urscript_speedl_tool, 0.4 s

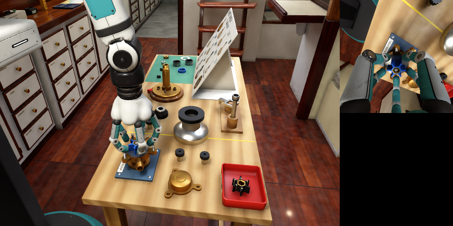R -101 448 529, 0 100 0, 85 0 -53, 54, tips 0 -35 146, 33 -11 147, 21 28 147, -20 28 146, -33 -11 147. Base. Camera 529, -1 56 83, 100 2 0

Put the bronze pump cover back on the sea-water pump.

speedl(in_tool([-0.002, 0.023, -0.059, 0.00, 0.00, 0.00]), a=5)
rq_move(147)
set_thumb([0.000, -0.006, 0.000])
set_index([0.006, -0.001, 0.000])
set_middle([0.003, 0.004, 0.000])
set_ring([-0.004, 0.004, 0.000])
set_little([-0.005, -0.001, 0.000])
set_base([0.000, 0.000, 0.000])
